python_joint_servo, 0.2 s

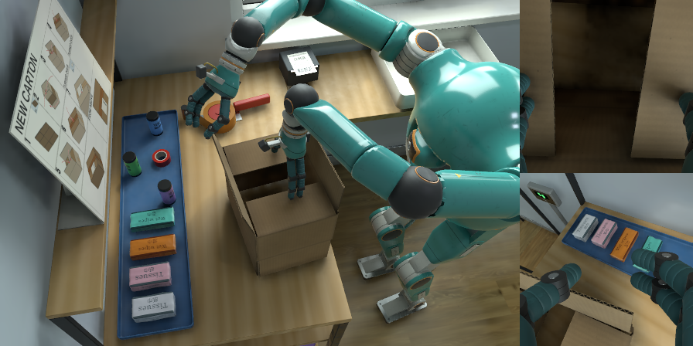R joints 120 72 -73 88 -86 56 -63, 685 -166 367, 63 38 -67, 39 -91 -15, 44, tips 0 -31 146, 12 30 147, -12 29 147. L joints 134 32 -87 80 -73 84 -14, 510 -66 245, 12 -1 -99, 2 -100 1, 126, tips 0 75 146, 12 -74 147, -12 -74 147. Torso joints 409. Base. Camera 756 544 1144, -17 -56 -81, -95 31 -2
right.servo_j([2.093, 1.259, -1.281, 1.529, -1.500, 0.972, -1.091])
right.gripper.move(0.044)
right.move_thumb(0.000, -0.031, 0.146)
right.move_index(0.012, 0.030, 0.147)
right.move_middle(-0.012, 0.029, 0.147)
left.servo_j([2.340, 0.552, -1.514, 1.389, -1.275, 1.473, -0.240])
left.gripper.move(0.126)
left.move_thumb(0.000, 0.075, 0.146)
left.move_index(0.012, -0.074, 0.147)
left.move_middle(-0.012, -0.074, 0.147)
torso.move(0.409)
base.move(0.000, 0.000, 0.000)

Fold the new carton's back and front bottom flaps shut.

right.servo_j([2.044, 1.261, -1.302, 1.616, -1.596, 0.895, -1.021])
right.move_middle(-0.012, 0.030, 0.147)
left.servo_j([2.338, 0.552, -1.518, 1.390, -1.275, 1.475, -0.242])
left.move_thumb(0.000, 0.075, 0.145)
left.move_middle(-0.012, -0.073, 0.148)
